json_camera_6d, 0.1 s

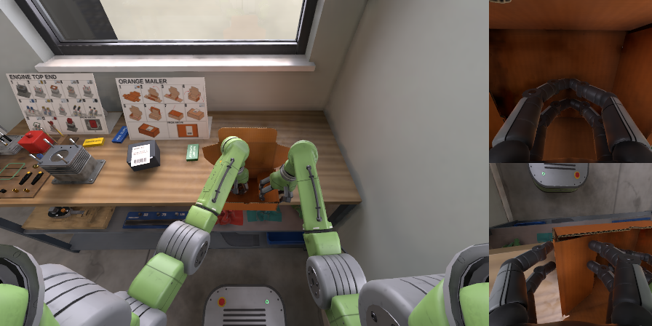R 107 125 735, -24 59 77, -97 -16 -18, 52, tips 18 -33 147, 18 36 147, -18 35 147, -18 -33 147. L -30 110 804, 0 60 80, -100 -2 2, 0, tips 19 3 145, 18 -6 145, -18 -5 145, -18 4 145. Base. Head 0 52. Camera 1566, 0 -62 -79
{"right": {"position": [0.107, 0.125, 0.735], "rotation": [-0.019, 0.790, -0.613, -0.969, -0.165, -0.182], "gripper": 0.052, "thumb": [0.018, -0.033, 0.147], "index": [0.018, 0.036, 0.147], "middle": [-0.018, 0.035, 0.147], "ring": [-0.018, -0.033, 0.147]}, "left": {"position": [-0.030, 0.110, 0.804], "rotation": [-0.027, 0.798, -0.603, -1.000, -0.018, 0.020], "gripper": 0.000, "thumb": [0.019, 0.003, 0.145], "index": [0.018, -0.006, 0.145], "middle": [-0.018, -0.005, 0.145], "ring": [-0.018, 0.004, 0.145]}, "base": [0.000, 0.000, 0.000], "head": [-0.002, 0.906]}

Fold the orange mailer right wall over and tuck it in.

{"right": {"position": [0.109, 0.130, 0.743], "rotation": [-0.018, 0.790, -0.613, -0.987, -0.112, -0.115], "gripper": 0.054, "thumb": [0.018, -0.034, 0.146], "index": [0.018, 0.037, 0.146], "middle": [-0.018, 0.036, 0.146], "ring": [-0.018, -0.028, 0.147]}, "left": {"position": [-0.030, 0.123, 0.815], "rotation": [-0.026, 0.791, -0.611, -1.000, -0.017, 0.020], "gripper": 0.000, "thumb": [0.018, -0.028, 0.123], "index": [0.018, 0.037, 0.109], "middle": [-0.018, 0.039, 0.108], "ring": [-0.018, -0.041, 0.107]}, "base": [0.000, 0.000, 0.000], "head": [-0.003, 0.906]}
